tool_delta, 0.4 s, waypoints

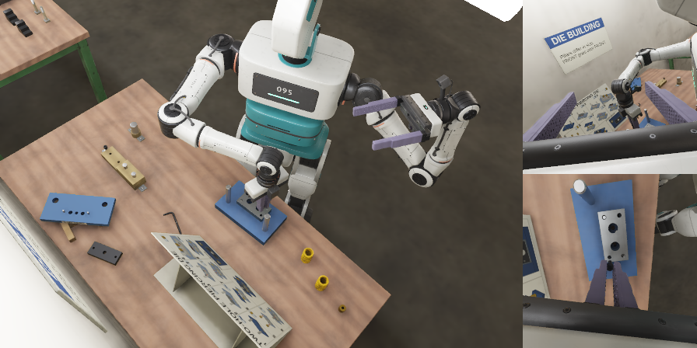R 89 1168 623, 0 100 0, 82 0 58, 12. L 328 793 660, -97 15 -21, -17 22 96, 128. Base. Camera 1283, 6 84 54, 100 -7 0

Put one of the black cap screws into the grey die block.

R499499530499500500488 L500500500 B500500500
